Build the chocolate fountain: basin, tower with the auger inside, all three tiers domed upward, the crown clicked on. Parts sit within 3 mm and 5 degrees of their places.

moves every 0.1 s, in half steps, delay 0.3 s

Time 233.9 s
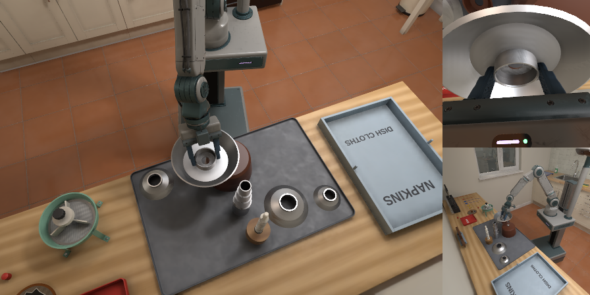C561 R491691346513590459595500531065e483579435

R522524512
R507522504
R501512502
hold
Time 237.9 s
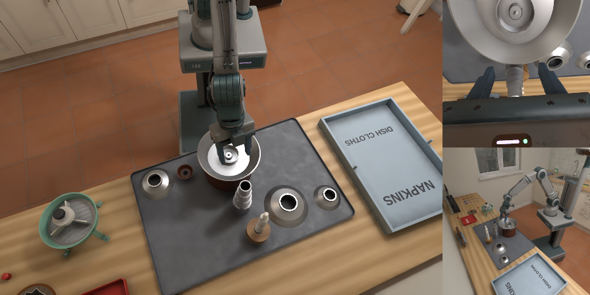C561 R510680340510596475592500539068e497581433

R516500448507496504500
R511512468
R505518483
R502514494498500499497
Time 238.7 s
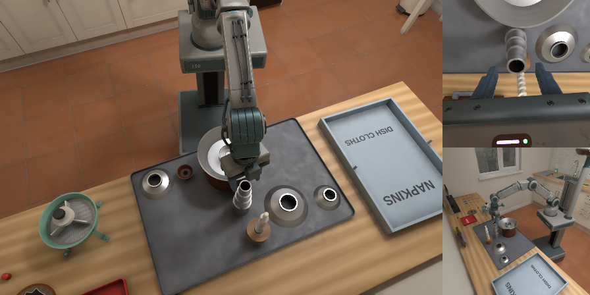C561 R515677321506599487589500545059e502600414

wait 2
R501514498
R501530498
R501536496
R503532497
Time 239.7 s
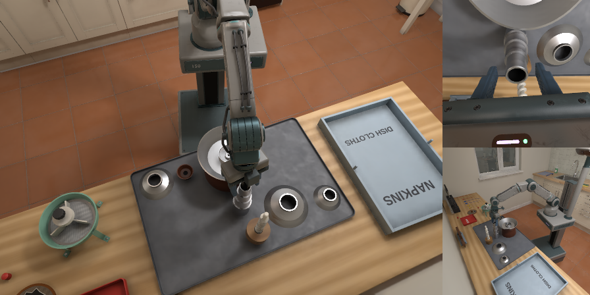C561 R516685320506599487589500545059e502603412

R500508500
hold
hold
R498498499500500500462
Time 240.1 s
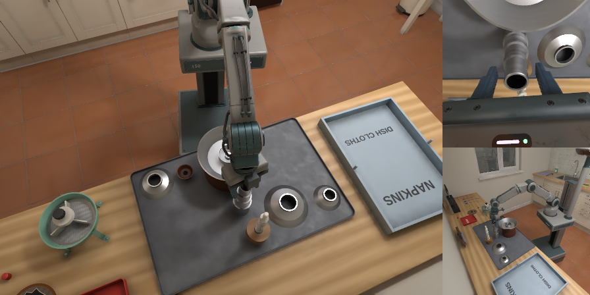C561 R516688320506599487589500545059e502604411

hold
R500500500
hold
hold
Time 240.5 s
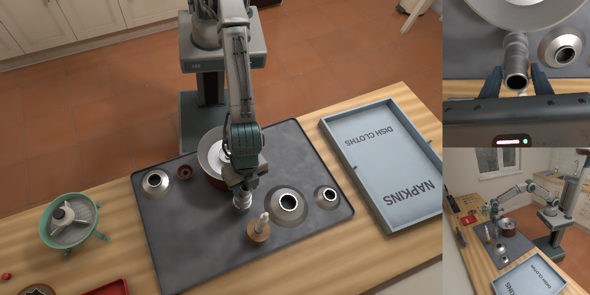C561 R516688320506599487589500545033e502604411

hold
R500480500
R500456500500502500500
R498428499
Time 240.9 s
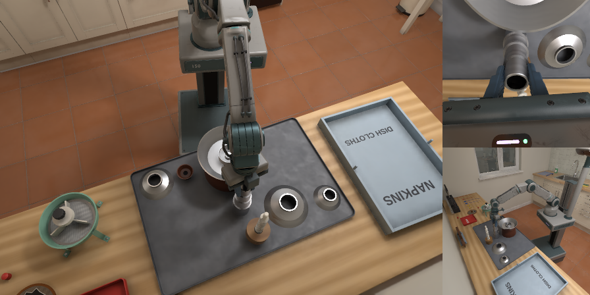C561 R516688320506599487589500545033e502604411

R500412500500504500500
R500400500500504500500
R499400502500506500500
R494406513498506499500
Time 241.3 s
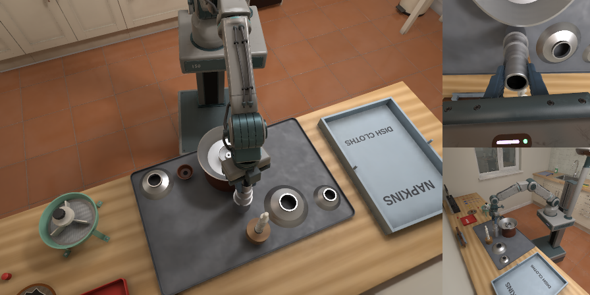C561 R516678320506599487590500544033e502602413

R490418528498506499500
R484438554500508500500e500442554
R479462571500508500500
R475482586500506500500
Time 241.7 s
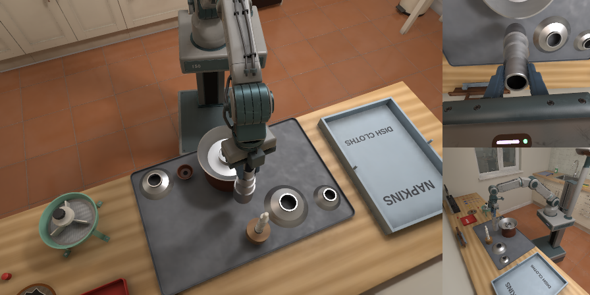C561 R516657322505599487592500540033e502598416

R473492594500506500500
R473498592
R476502581502504501500
R482510559
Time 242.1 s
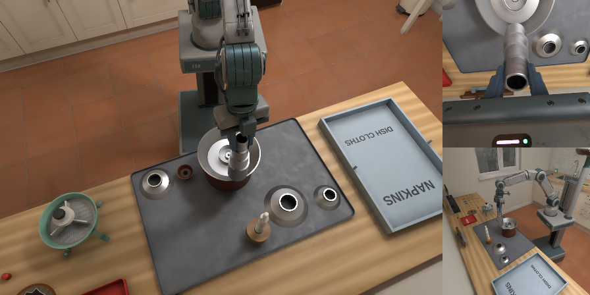C561 R510650340505599486594500534033e500580436

R488520538
R495524519
R498520506
R500510500
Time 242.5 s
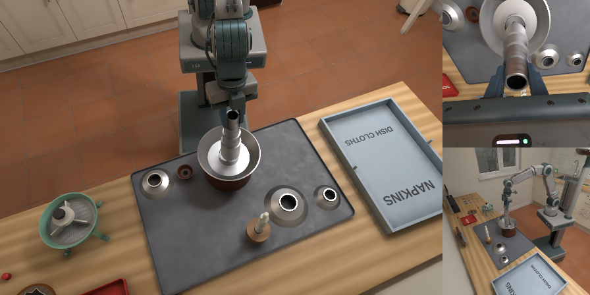C561 R506652353504599486595500532033e497573446

hold
hold
hold
R500500500
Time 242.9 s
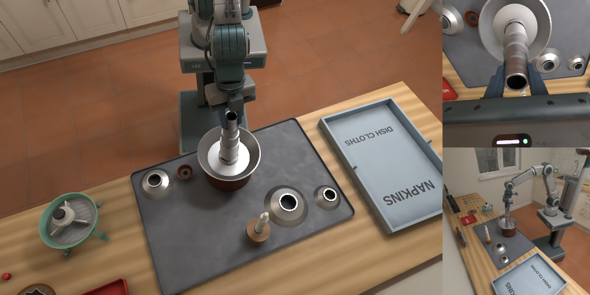C561 R506656355504599487595500533033e497573447

R498502501
R498504501
R500506500
R500508500
R500508500
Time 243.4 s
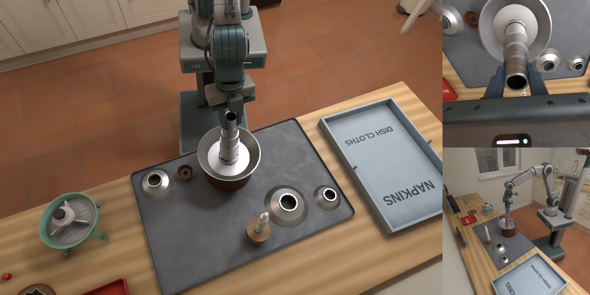C561 R506657355504599487595500533033e497573447

R499508502
R499508502
R500508500
R500508500
